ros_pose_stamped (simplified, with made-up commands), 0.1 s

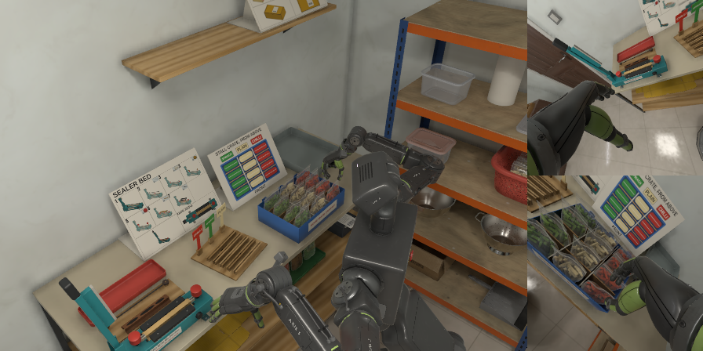R 283 -532 170, -13 5 -99, 98 -13 -13, 34, tips 15 22 124, 24 71 125, 6 71 125, -10 40 66, -21 39 59. L 306 359 345, 0 0 -100, -100 0 0, 96, tips 15 12 123, 21 -106 124, 4 -106 125, -13 -107 122, -28 -104 102. Base. Camera -59 1019 1361, 31 -74 -60, -93 -37 -4
right_pose: {position: {x: 0.2830, y: -0.5323, z: 0.1703}, orientation: {x: -0.752, y: -0.656, z: 0.031, w: 0.061}}
right_gripper: {position: 0.0340}
right_thumb: {thumb_x: 0.0149, thumb_y: 0.0222, thumb_z: 0.1243}
right_index: {index_x: 0.0236, index_y: 0.0710, index_z: 0.1251}
right_middle: {middle_x: 0.0063, middle_y: 0.0714, middle_z: 0.1252}
right_ring: {ring_x: -0.0098, ring_y: 0.0400, ring_z: 0.0661}
right_little: {little_x: -0.0212, little_y: 0.0393, little_z: 0.0591}
left_pose: {position: {x: 0.3063, y: 0.3586, z: 0.3451}, orientation: {x: 0.707, y: -0.707, z: 0.000, w: 0.000}}
left_gripper: {position: 0.0960}
left_thumb: {thumb_x: 0.0150, thumb_y: 0.0120, thumb_z: 0.1231}
left_index: {index_x: 0.0211, index_y: -0.1057, index_z: 0.1242}
left_middle: {middle_x: 0.0040, middle_y: -0.1062, middle_z: 0.1253}
left_ring: {ring_x: -0.0126, ring_y: -0.1069, ring_z: 0.1215}
left_little: {little_x: -0.0282, little_y: -0.1044, little_z: 0.1022}
base: {forward: 0.0000, left: 0.0000, turn_left: 0.000}

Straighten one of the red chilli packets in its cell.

right_pose: {position: {x: 0.3007, y: -0.5389, z: 0.1714}, orientation: {x: -0.751, y: -0.658, z: 0.027, w: 0.051}}
right_gripper: {position: 0.0339}
right_thumb: {thumb_x: 0.0149, thumb_y: 0.0215, thumb_z: 0.1244}
right_index: {index_x: 0.0239, index_y: 0.0717, index_z: 0.1251}
right_middle: {middle_x: 0.0064, middle_y: 0.0719, middle_z: 0.1251}
right_ring: {ring_x: -0.0098, ring_y: 0.0404, ring_z: 0.0655}
right_little: {little_x: -0.0214, little_y: 0.0398, little_z: 0.0589}
left_pose: {position: {x: 0.3058, y: 0.3588, z: 0.3452}, orientation: {x: 0.707, y: -0.707, z: 0.000, w: 0.000}}
base: {forward: 0.0000, left: 0.0001, turn_left: 0.000}
